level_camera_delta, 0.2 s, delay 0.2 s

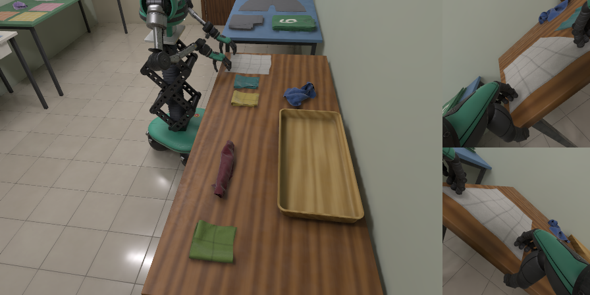R -19 890 1778, 21 98 0, 98 -21 -3, 64, tips 15 7 125, 21 86 126, 4 86 125, -13 87 122, -28 88 110. L 20 890 2005, 20 98 -5, -95 21 24, 69, tips 14 -5 124, 21 -89 125, 4 -88 125, -13 -89 122, -27 -90 109. Base. Camera 1680, -2 66 75, 100 3 0

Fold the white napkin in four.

R500504500500500500501t500500500i500500500m500500500r500500500l500501500 L500504500500500500501t500500500i500501500m500500500r500500500l500499499 B500500500
